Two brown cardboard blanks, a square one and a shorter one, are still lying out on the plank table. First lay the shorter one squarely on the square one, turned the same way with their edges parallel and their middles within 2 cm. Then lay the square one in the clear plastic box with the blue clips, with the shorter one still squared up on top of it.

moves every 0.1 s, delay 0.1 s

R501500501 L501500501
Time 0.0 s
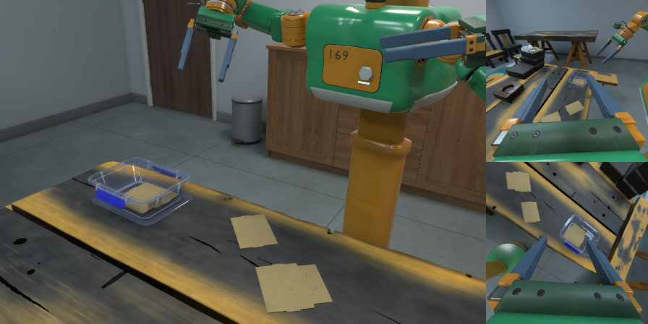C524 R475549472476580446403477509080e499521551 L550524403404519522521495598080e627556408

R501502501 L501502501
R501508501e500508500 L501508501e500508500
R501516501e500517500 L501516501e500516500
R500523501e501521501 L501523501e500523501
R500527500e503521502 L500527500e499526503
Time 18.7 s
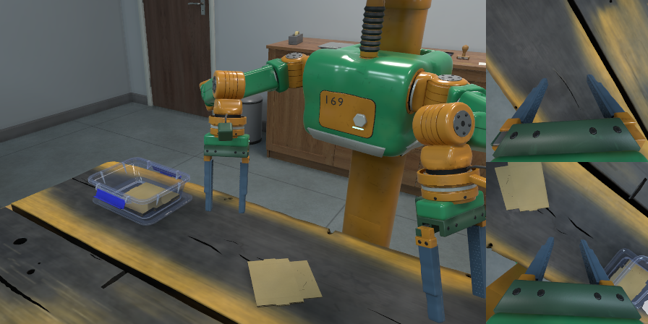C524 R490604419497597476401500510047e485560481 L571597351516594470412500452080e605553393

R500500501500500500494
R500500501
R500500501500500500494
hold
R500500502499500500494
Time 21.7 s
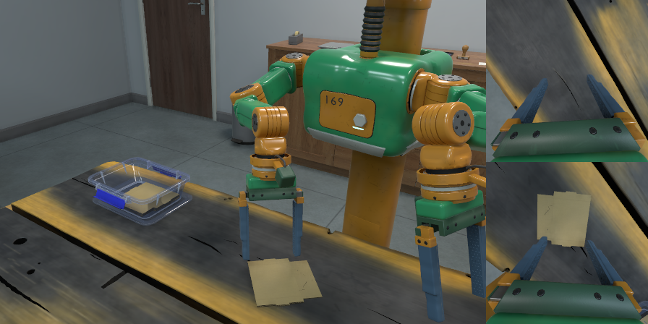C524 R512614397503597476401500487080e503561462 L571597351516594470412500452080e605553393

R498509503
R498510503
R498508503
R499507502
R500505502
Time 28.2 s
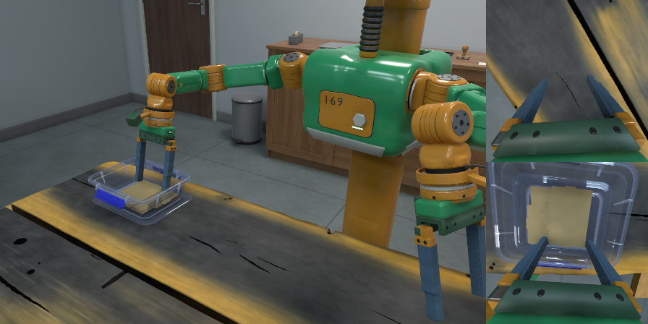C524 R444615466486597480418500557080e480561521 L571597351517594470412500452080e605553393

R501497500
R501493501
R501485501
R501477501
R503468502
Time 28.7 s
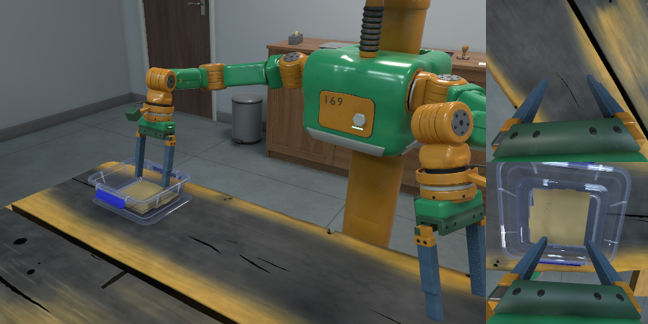C524 R444610466486597480418500557080e480560521 L571597351517594470412500452080e605553393

R506463504
R512461506
R516464508
R515472508501499500500
R512481506
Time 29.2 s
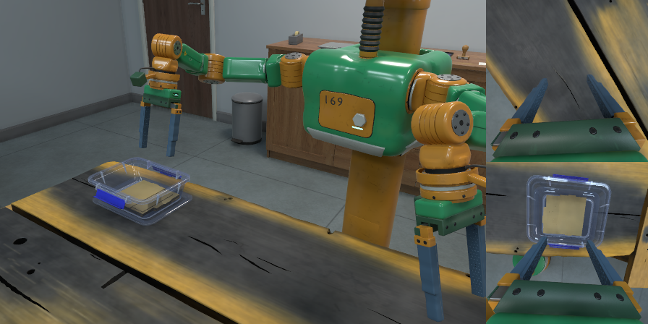C524 R449592468486597479418500557080e479555522 L571597351517594470412500452080e605553393

R507491503
hold
hold
hold
hold
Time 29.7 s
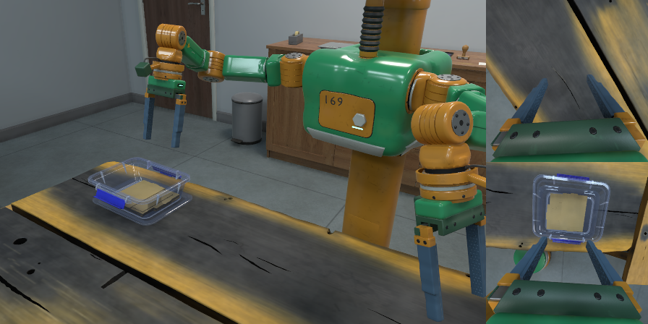C524 R451588469486597480417500556080e479554522 L571597351517594470412500452080e605553393

hold
hold
hold
hold
hold
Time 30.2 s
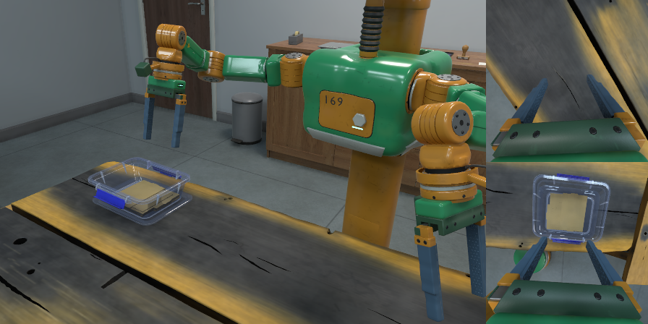C524 R451588469486597480417500556080e479554522 L571597351516594470412500452080e605553393

hold
hold
hold
hold
hold
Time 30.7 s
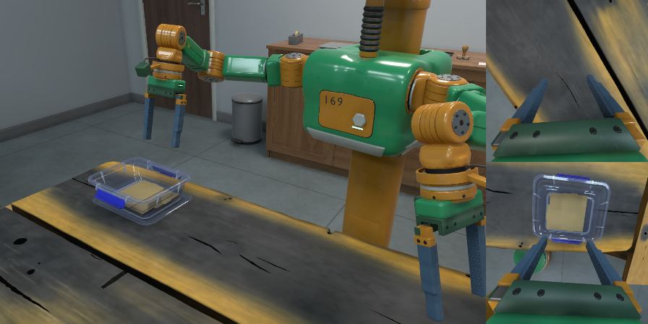C524 R451588469486597480417500556080e479554522 L571597351516594470412500452080e605553393

done
